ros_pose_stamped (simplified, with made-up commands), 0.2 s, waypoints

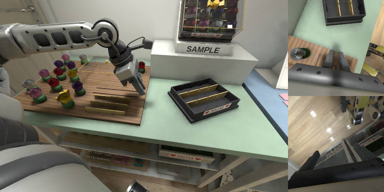R 221 -360 93, 0 0 -100, 0 100 0, 110. L 387 227 74, 22 -37 -90, -85 -52 0, 19. Base. Head 32 42. Camera 110 44 346, 62 39 -68, 53 -85 0
right_pose: {position: {x: 0.2205, y: -0.3599, z: 0.0933}, orientation: {x: 0.000, y: -1.000, z: -0.001, w: 0.000}}
right_gripper: {position: 0.1100}
left_pose: {position: {x: 0.3870, y: 0.2273, z: 0.0740}, orientation: {x: 0.851, y: -0.478, z: 0.191, w: 0.108}}
left_gripper: {position: 0.0192}
base: {forward: 0.0000, left: 0.0000, turn_left: 0.000}
head: {pan: 0.561, tilt: 0.741}

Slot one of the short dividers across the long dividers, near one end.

right_pose: {position: {x: 0.2213, y: -0.3590, z: 0.0935}, orientation: {x: 0.000, y: -1.000, z: 0.000, w: 0.000}}
left_pose: {position: {x: 0.3391, y: 0.3035, z: 0.0740}, orientation: {x: 0.832, y: -0.511, z: 0.183, w: 0.112}}
head: {pan: 0.558, tilt: 0.740}
